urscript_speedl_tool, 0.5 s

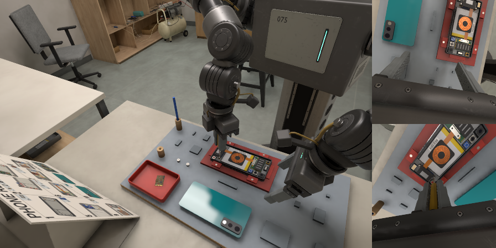R 52 461 436, 0 100 0, 37 0 -93, 13. L 170 452 296, -38 88 27, 55 -2 84, 94. Camera 552, -7 65 76, 99 10 0

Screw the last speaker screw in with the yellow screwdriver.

speedl(in_tool([-0.001, -0.005, 0.001, 0.00, 0.01, -2.24]), a=5) # right
rq_move(255) # right
speedl(in_tool([0.000, 0.000, 0.000, 0.00, 0.00, 0.00]), a=5) # left
rq_move(38) # left
